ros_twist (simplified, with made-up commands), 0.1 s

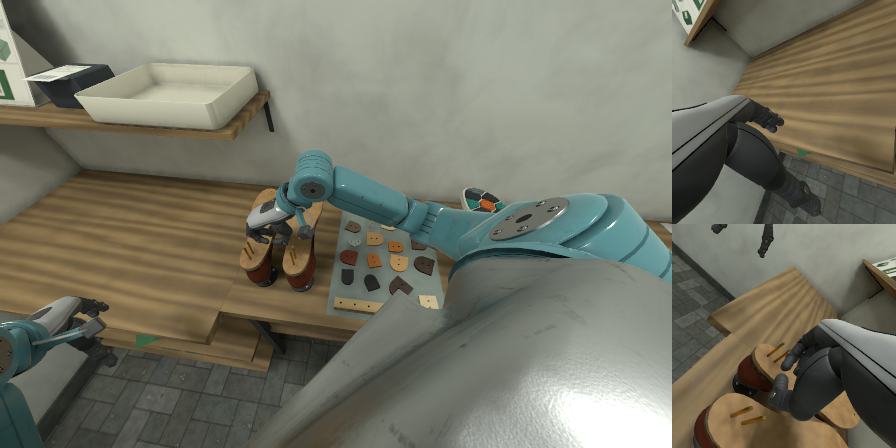R 438 -150 199, 1 3 -100, 76 64 3, 0, tips 17 36 106, 18 58 108, 6 43 74. L 482 184 187, 0 0 -100, -100 0 0, 96, tips 15 12 123, 21 -106 124, 4 -106 125. Base. Head -42 49. Camera 109 -52 628, 48 -44 -76, -67 -74 0

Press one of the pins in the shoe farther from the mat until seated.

right_twist: {linear: {x: 0.143, y: 0.085, z: -0.006}, angular: {x: -0.09, y: 0.03, z: 0.00}}
right_gripper: {position: 0.000}
right_thumb: {thumb_x: 0.000, thumb_y: 0.000, thumb_z: 0.000}
right_index: {index_x: 0.002, index_y: -0.016, index_z: 0.001}
right_middle: {middle_x: 0.000, middle_y: 0.000, middle_z: 0.000}
left_twist: {linear: {x: 0.000, y: 0.000, z: 0.000}, angular: {x: 0.00, y: 0.00, z: 0.00}}
left_gripper: {position: 0.096}
left_thumb: {thumb_x: 0.000, thumb_y: 0.000, thumb_z: 0.000}
left_index: {index_x: 0.000, index_y: 0.000, index_z: 0.000}
left_middle: {middle_x: 0.000, middle_y: 0.000, middle_z: 0.000}
cmd_vel: {linear: {x: 0.000, y: 0.000}, angular: {z: 0.00}}
head: {pan: 0.00, tilt: 0.00}
